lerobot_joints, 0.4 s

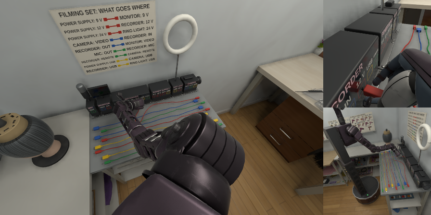R joints 27 5 24 58 -59 -70 134, 497 -457 56, 46 -44 -77, -66 -75 3, 11, tips 12 22 104, 12 56 105, 6 37 56, -8 35 50, -18 34 45. Torso joints 733. Base. Head -59 52. Camera 89 -67 697, 31 -53 -79, -86 -51 0
{"j1.pos": 27.1, "j2.pos": 5.1, "j3.pos": 24.1, "j4.pos": 58.3, "j5.pos": -59.3, "j6.pos": -70.1, "j7.pos": 133.8, "grip.pos": 14, "thumb_x.pos": 12.3, "thumb_y.pos": 22.3, "thumb_z.pos": 104.1, "index_x.pos": 12.4, "index_y.pos": 55.8, "index_z.pos": 105.0, "middle_x.pos": 5.7, "middle_y.pos": 36.6, "middle_z.pos": 55.9, "ring_x.pos": -8.1, "ring_y.pos": 35.0, "ring_z.pos": 49.7, "little_x.pos": -18.4, "little_y.pos": 34.1, "little_z.pos": 45.2, "t1.pos": 732.9, "forward.pos": 0.0, "left.pos": 0.0, "turn_left.pos": 0.0, "pan.pos": -59.5, "tilt.pos": 52.0}

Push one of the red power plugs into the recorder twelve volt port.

{"j1.pos": 26.5, "j2.pos": 4.8, "j3.pos": 24.1, "j4.pos": 59.3, "j5.pos": -59.3, "j6.pos": -70.3, "j7.pos": 133.6, "grip.pos": 13, "thumb_x.pos": 12.6, "thumb_y.pos": 23.1, "thumb_z.pos": 104.1, "index_x.pos": 12.2, "index_y.pos": 56.5, "index_z.pos": 104.9, "middle_x.pos": 5.7, "middle_y.pos": 36.3, "middle_z.pos": 60.7, "ring_x.pos": -8.1, "ring_y.pos": 34.5, "ring_z.pos": 53.9, "little_x.pos": -17.9, "little_y.pos": 33.3, "little_z.pos": 48.2, "t1.pos": 732.9, "forward.pos": -0.2, "left.pos": 0.0, "turn_left.pos": 0.0, "pan.pos": -59.4, "tilt.pos": 52.0}
